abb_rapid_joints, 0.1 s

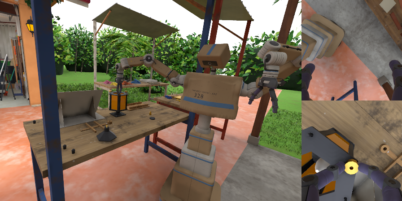R joints -22 128 -36 58 -47 61 59, 219 -743 239, 0 -1 -100, 94 35 -1, 19, tips 0 -19 146, 0 17 146. L joints 156 35 -121 111 -84 51 9, 315 283 359, 0 0 -100, 82 57 0, 126, tips 0 75 146, 0 -74 147. Torso joints 493. Base. Camera 1226 104 515, -86 -44 -24, -47 88 9
T_ROB_R: MoveAbsJ [-21.8,128.2,-36.4,57.8,-46.6,60.8,58.6], vmax, fine, tool0;
T_ROB_R: g_MoveTo 19.5;
T_ROB_R: Set_thumb [0.0,-18.7,145.6];
T_ROB_R: Set_index [0.0,17.3,146.2];
T_ROB_L: MoveAbsJ [156.3,34.5,-121.1,111.0,-84.1,50.7,9.3], vmax, fine, tool0;
T_ROB_L: g_MoveTo 126.1;
T_ROB_L: Set_thumb [0.0,75.0,146.2];
T_ROB_L: Set_index [0.0,-74.0,146.6];
Set_torso [493.0];
Set_base [0.0,0.0,0.0];

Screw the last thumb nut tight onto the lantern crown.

T_ROB_R: MoveAbsJ [-23.7,125.7,-29.9,52.9,-57.7,59.5,79.6], vmax, fine, tool0;
T_ROB_R: g_MoveTo 4.6;
T_ROB_R: Set_thumb [0.0,-14.7,144.1];
T_ROB_R: Set_index [0.0,12.8,144.6];
T_ROB_L: Set_thumb [0.0,75.0,146.1];
Set_base [-0.1,0.1,0.0];
